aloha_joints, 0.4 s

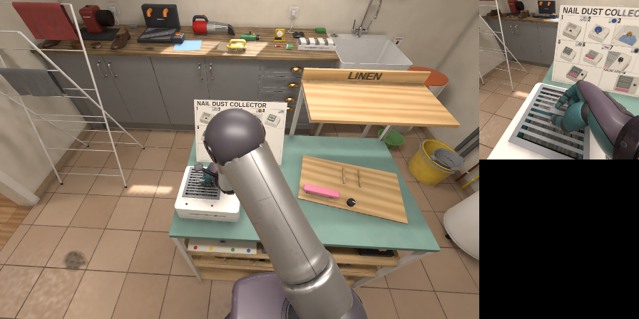R joints -39 53 -11 107 -14 -28 67, 528 328 104, 2 56 -83, 100 -6 -2, 7, tips 14 30 125, 16 60 125, 7 45 63, -10 43 56, -22 42 51. Torso joints 805. Base. Camera 20 159 846, 64 3 -76, 4 -100 0
[-0.684, 0.918, -0.185, 1.860, -0.242, -0.483, 1.176, 0.07, 0.014, 0.030, 0.125, 0.016, 0.060, 0.125, 0.007, 0.045, 0.063, -0.010, 0.043, 0.056, -0.022, 0.042, 0.051, 0.805, 0.000, 0.000, 0.000]

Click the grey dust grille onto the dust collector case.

[-0.684, 0.925, -0.186, 1.861, -0.239, -0.495, 1.174, 0.00, 0.017, 0.043, 0.120, 0.017, 0.050, 0.122, 0.007, 0.045, 0.063, -0.010, 0.043, 0.056, -0.022, 0.041, 0.052, 0.805, 0.000, 0.000, 0.000]
